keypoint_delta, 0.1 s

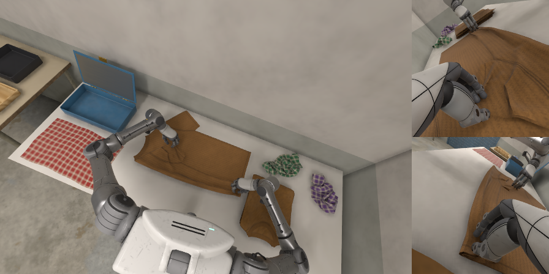R 349 1158 269, -7 100 -7, -93 -3 36, 10, tips 17 39 134, 25 65 135, 6 65 135, -11 61 132. L -74 1159 556, 0 100 -10, -93 3 36, 20, tips 16 -32 135, 25 -68 136, 7 -69 135, -11 -69 131. Base. Camera 1982, 12 87 47, 99 -14 0

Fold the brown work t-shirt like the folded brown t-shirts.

R507500512504500498495500502t499499501i500500500m500500499r500501500 L507501519495499502504499499t500501500i500500500m500500500r500500500 B500500500
